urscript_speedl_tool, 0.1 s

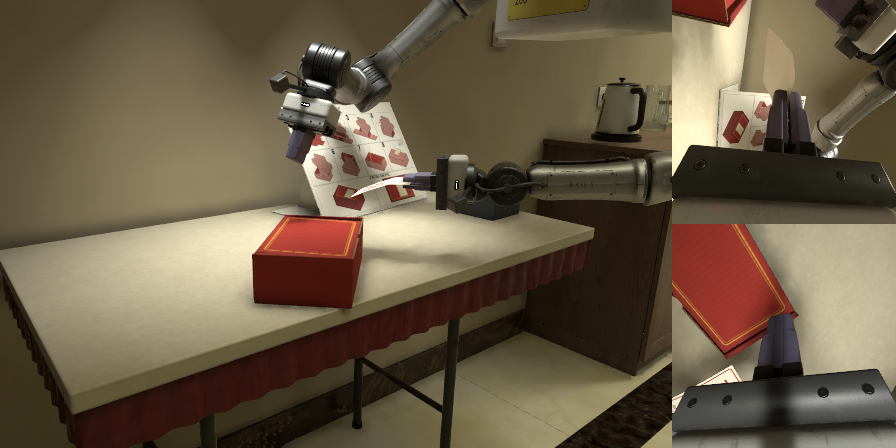R -70 139 975, -31 91 -29, -87 -15 46, 0. L 142 189 996, -96 3 26, -3 -100 1, 0. Base. Camera 338, 0 27 96, 100 -1 0

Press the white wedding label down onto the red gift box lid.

speedl(in_tool([0.082, -0.018, 0.044, 0.38, -0.41, -0.35]), a=5) # right
rq_move(254) # right
speedl(in_tool([0.157, -0.005, 0.100, -0.01, 0.18, 0.00]), a=5) # left
rq_move(254) # left
set_base([0.000, 0.000, 0.00])
